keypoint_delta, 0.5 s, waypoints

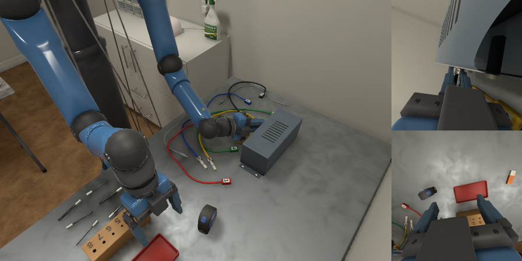R -109 564 261, 14 98 -17, -69 -2 -72, 94. L 218 700 706, 91 28 32, -21 95 -24, 17. Base. Camera 1553, -3 71 70, 100 5 0

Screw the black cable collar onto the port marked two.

R500500501 L500504500500509500504478503 B500500500
